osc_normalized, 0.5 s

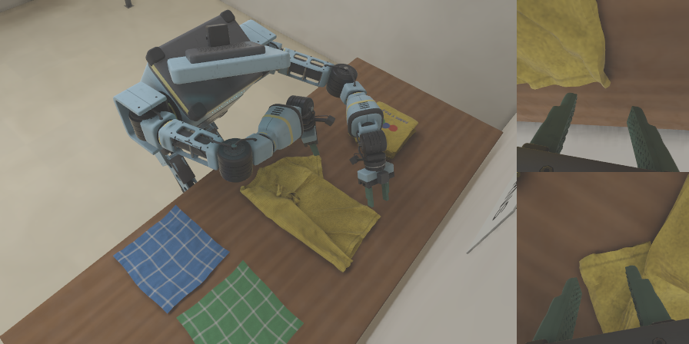R 454 167 882, 29 27 -92, 67 -74 -1, 46. L 740 148 854, 50 -21 -84, 37 93 -1, 52. Base. Camera 879 -669 1903, -39 47 -79, 74 67 4

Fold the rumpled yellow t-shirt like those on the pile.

[0.015, 0.104, -0.169, 0.038, -0.045, 0.067, 0.17, 0.069, -0.045, -0.127, -0.019, -0.049, -0.015, 0.11, 0.000, 0.000, 0.000]
